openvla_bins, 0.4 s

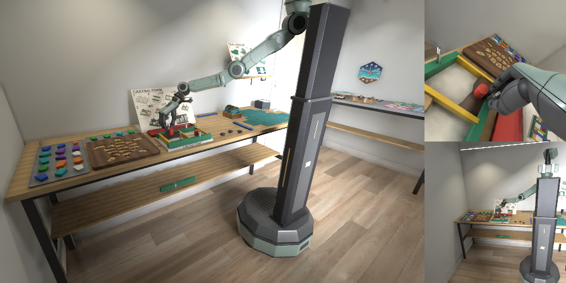R -274 -88 1259, -4 93 36, -80 18 -57, 10, tips 19 41 148, 31 73 150, 8 67 150, -14 51 67. Base. Camera 488, 1 -92 -39

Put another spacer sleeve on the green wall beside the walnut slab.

128 116 123 128 128 128 58 128 121 129 128 136 128 128 139 128 128 127 132 128 128 128
